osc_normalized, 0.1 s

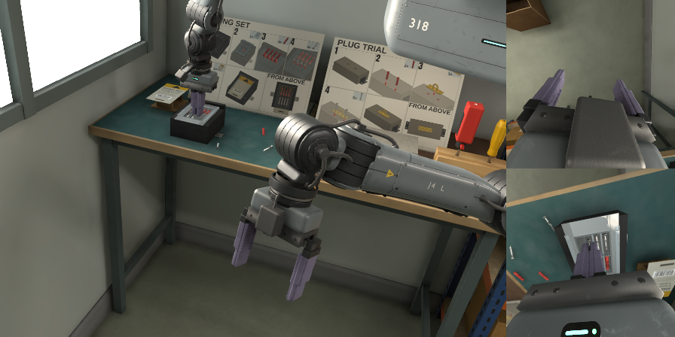R 44 -670 78, 0 0 -100, 39 -92 0, 4. L 512 -45 166, 27 3 -96, 1 -100 -3, 94. Base. Camera 964 244 659, -69 -52 -51, -64 76 10

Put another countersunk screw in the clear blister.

[0.000, 0.001, -0.006, 0.003, 0.002, -0.006, 0.60, 0.000, 0.000, 0.000, 0.000, 0.000, 0.000, -1.00, 0.000, 0.000, 0.000]
